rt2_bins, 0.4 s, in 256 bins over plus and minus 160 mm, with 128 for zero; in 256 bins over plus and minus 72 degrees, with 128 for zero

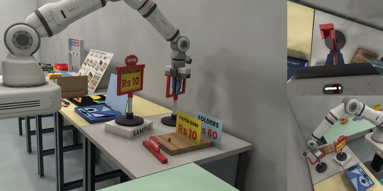R 702 -98 152, -1 0 -100, 35 -94 0, 10. Base. Camera -110 -1063 423, 53 82 -23, 84 -54 4

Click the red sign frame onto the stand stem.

0 128 128 118 128 128 128 237 128 128 128
